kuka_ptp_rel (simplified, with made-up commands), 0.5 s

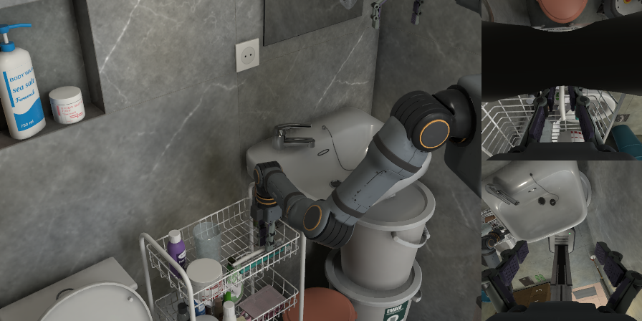R joints 111 -22 3 8 -113 23, 607 13 1316, 0 0 -100, 0 -100 0, 106. L joints 1 35 81 32 -84 -73, 417 444 787, -2 5 -100, -93 -38 0, 20. Torso joints 799. Camera -830 784 1874, 83 -18 -53, -23 -97 -3

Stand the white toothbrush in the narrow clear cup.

R: PTP_REL {A1 -0.14, A2 0.00, A3 0.23, A4 -0.04, A5 -0.10, A6 0.01}
L: PTP_REL {A1 0.29, A2 -0.23, A3 -0.56, A4 -0.08, A5 0.03, A6 -0.27}
L: GRIP(0.0)
